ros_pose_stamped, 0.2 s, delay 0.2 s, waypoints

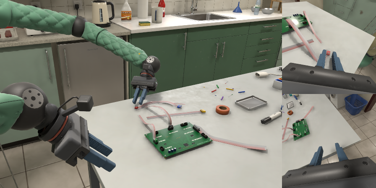R 763 -272 169, 66 24 -71, 35 -94 0, 41. L 764 274 29, -21 -81 -54, -95 31 -9, 20. Camera 882 -697 536, -10 90 -43, 99 11 1
right_pose: {position: {x: 0.7626, y: -0.2724, z: 0.1687}, orientation: {x: -0.910, y: -0.163, z: -0.375, w: 0.067}}
right_gripper: {position: 0.0407}
left_pose: {position: {x: 0.7638, y: 0.2741, z: 0.0292}, orientation: {x: 0.498, y: -0.722, z: 0.314, w: 0.363}}
left_gripper: {position: 0.0200}

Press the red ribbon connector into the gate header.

right_pose: {position: {x: 0.7625, y: -0.2719, z: 0.1689}, orientation: {x: -0.910, y: -0.164, z: -0.375, w: 0.067}}
left_pose: {position: {x: 0.7615, y: 0.2645, z: 0.0189}, orientation: {x: 0.502, y: -0.723, z: 0.308, w: 0.360}}
